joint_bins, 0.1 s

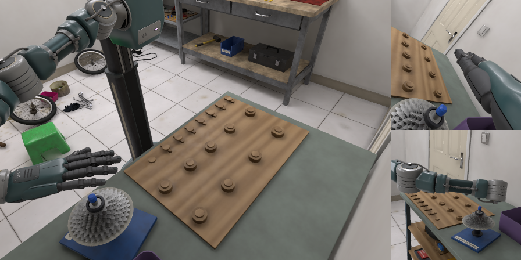R joints 47 81 -43 38 149 -98 -97, 427 -589 200, 30 39 -87, 51 71 49, 30, tips 57 103 75, 27 144 97, 4 153 102, -17 142 100, -41 122 86. Torso joints 711. Base. Camera 815 -719 653, -42 61 -67, 84 55 -4

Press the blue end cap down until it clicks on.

118 129 128 134 135 135 124 80 128 128 128 128 128 128 128 128 128 128 128 128 128 128 128 128 128 128 128
